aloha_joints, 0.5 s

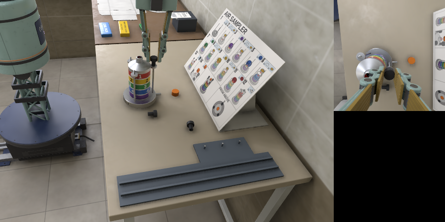R joints 46 41 95 0 44 54, 599 -588 189, 0 0 -100, 98 -18 0, 25. Torso joints 151. Base. Camera 430 -1359 632, 22 72 -66, 97 -23 7
[0.801, 0.722, 1.662, -0.001, 0.760, 0.951, 0.14, 0.151, 0.000, 0.000, 0.000]

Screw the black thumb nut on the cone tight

[0.802, 0.721, 1.663, 0.001, 0.759, 1.772, 0.12, 0.151, 0.000, 0.000, 0.000]
